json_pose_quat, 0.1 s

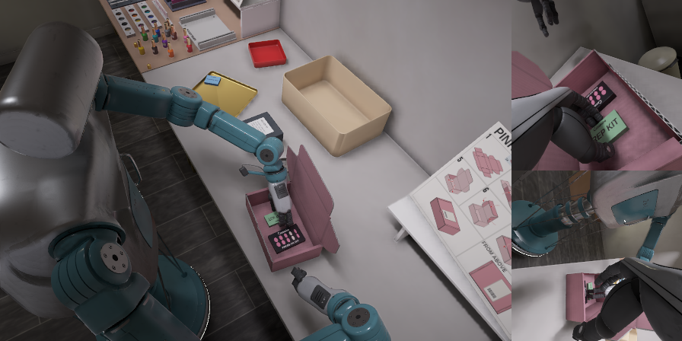R 471 -340 180, 39 30 -87, -57 82 3, 73, tips 15 3 124, 21 91 125, 4 90 125. L 508 -57 20, 0 0 -100, -5 100 0, 40, tips 15 -19 125, 21 -73 126, 4 -74 125. Base. Camera 229 -534 1030, 22 53 -81, 93 -38 1
{"right": {"position": [0.471, -0.340, 0.180], "rotation": [0.241, -0.288, 0.922, 0.089], "gripper": 0.073, "thumb": [0.015, 0.003, 0.124], "index": [0.021, 0.091, 0.125], "middle": [0.004, 0.090, 0.125]}, "left": {"position": [0.508, -0.057, 0.020], "rotation": [0.001, 0.027, -1.000, 0.001], "gripper": 0.040, "thumb": [0.015, -0.019, 0.125], "index": [0.021, -0.073, 0.126], "middle": [0.004, -0.074, 0.125]}, "base": [0.000, 0.000, 0.000]}

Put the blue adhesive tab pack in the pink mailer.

{"left": {"position": [0.508, -0.057, 0.021], "gripper": 0.047, "thumb": [0.015, -0.015, 0.125], "index": [0.021, -0.078, 0.126], "middle": [0.004, -0.077, 0.125]}}
